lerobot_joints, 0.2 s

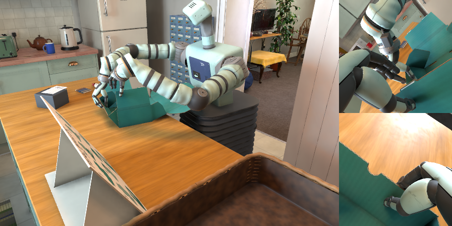R joints 99 42 -75 74 103 -81 89, 642 -54 46, -23 24 -94, 96 -8 -26, 0, tips 13 33 104, 18 42 105, 4 42 105. L joints 81 40 -29 73 128 -93 -11, 606 63 155, 4 -30 -95, -13 94 -30, 49, tips 13 -9 105, 18 -71 106, 3 -71 105. Torso joints 176. Base. Camera 912 1093 522, -44 -80 -41, -88 48 -1
{"right_j1.pos": 99.1, "right_j2.pos": 41.6, "right_j3.pos": -75.0, "right_j4.pos": 73.8, "right_j5.pos": 102.9, "right_j6.pos": -80.9, "right_j7.pos": 89.3, "right_grip.pos": 0, "right_thumb_x.pos": 13.4, "right_thumb_y.pos": 33.2, "right_thumb_z.pos": 103.5, "right_index_x.pos": 17.6, "right_index_y.pos": 42.2, "right_index_z.pos": 105.2, "right_middle_x.pos": 4.1, "right_middle_y.pos": 41.7, "right_middle_z.pos": 104.9, "left_j1.pos": 80.8, "left_j2.pos": 39.8, "left_j3.pos": -28.5, "left_j4.pos": 73.0, "left_j5.pos": 128.2, "left_j6.pos": -93.1, "left_j7.pos": -11.5, "left_grip.pos": 61, "left_thumb_x.pos": 12.6, "left_thumb_y.pos": -9.2, "left_thumb_z.pos": 104.7, "left_index_x.pos": 18.2, "left_index_y.pos": -70.6, "left_index_z.pos": 105.5, "left_middle_x.pos": 3.3, "left_middle_y.pos": -70.8, "left_middle_z.pos": 105.3, "t1.pos": 175.5, "forward.pos": 0.0, "left.pos": 0.0, "turn_left.pos": 0.0}

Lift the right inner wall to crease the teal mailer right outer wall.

{"right_j1.pos": 98.9, "right_j2.pos": 41.6, "right_j3.pos": -75.3, "right_j4.pos": 74.3, "right_j5.pos": 102.3, "right_j6.pos": -80.5, "right_j7.pos": 89.7, "right_grip.pos": 0, "right_thumb_x.pos": 18.1, "right_thumb_y.pos": 68.0, "right_thumb_z.pos": 81.6, "right_index_x.pos": 14.9, "right_index_y.pos": 16.8, "right_index_z.pos": 89.2, "right_middle_x.pos": 4.3, "right_middle_y.pos": 28.9, "right_middle_z.pos": 97.4, "left_j1.pos": 79.7, "left_j2.pos": 42.5, "left_j3.pos": -26.9, "left_j4.pos": 71.8, "left_j5.pos": 131.5, "left_j6.pos": -95.7, "left_j7.pos": -13.5, "left_grip.pos": 59, "left_thumb_x.pos": 12.9, "left_thumb_y.pos": -10.5, "left_thumb_z.pos": 104.7, "left_index_x.pos": 18.1, "left_index_y.pos": -70.8, "left_index_z.pos": 105.5, "left_middle_x.pos": 3.4, "left_middle_y.pos": -70.3, "left_middle_z.pos": 105.4, "t1.pos": 175.2, "forward.pos": 0.0, "left.pos": 0.0, "turn_left.pos": 0.0}
